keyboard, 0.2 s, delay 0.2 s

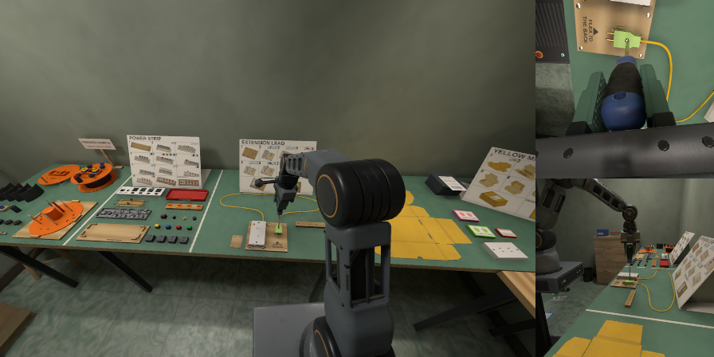R 50 544 477, -17 98 -5, -24 0 97, 31. Base. Camera 745, 0 66 76, 100 0 0

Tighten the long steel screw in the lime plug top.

> q25 x9
